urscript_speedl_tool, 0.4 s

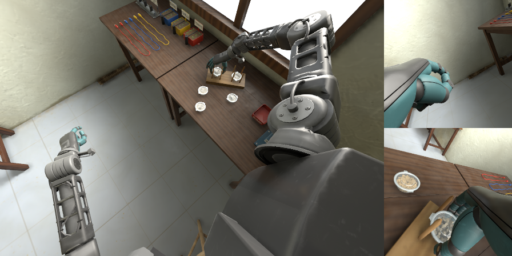R 160 708 662, 0 100 0, -99 0 11, 50, tips 16 12 125, 21 79 126, 4 75 125, -13 112 120. L -503 641 188, -12 95 30, 62 31 -73, 0, tips 33 -78 95, 29 -110 122, 6 -40 64, -10 -38 59. Base. Camera 767, 0 93 36, 100 0 0

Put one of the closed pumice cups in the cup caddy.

speedl(in_tool([0.000, 0.001, 0.033, 0.00, 0.00, 0.00]), a=5) # right
rq_move(130) # right
set_thumb([0.000, 0.000, 0.000]) # right
set_index([0.000, 0.000, 0.000]) # right
set_middle([0.000, 0.000, 0.000]) # right
set_ring([0.000, 0.000, 0.000]) # right
speedl(in_tool([0.000, 0.000, 0.000, 0.00, 0.00, 0.00]), a=5) # left
rq_move(255) # left
set_thumb([0.000, 0.000, 0.000]) # left
set_index([0.000, 0.000, 0.000]) # left
set_middle([0.000, 0.000, 0.000]) # left
set_ring([0.000, 0.000, 0.000]) # left
set_base([0.000, 0.000, 0.000])
